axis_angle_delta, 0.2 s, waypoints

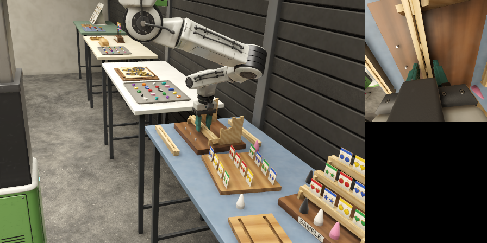R 676 251 53, 0 0 -100, 100 0 0, 38. Base. Camera 50 -1043 671, 35 86 -38, 93 -36 5

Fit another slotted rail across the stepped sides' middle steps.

position: 0.0 0.0 0.7; rotation: 1.00 0.04 0.09 0.1
base: 0.0 0.0 0.0
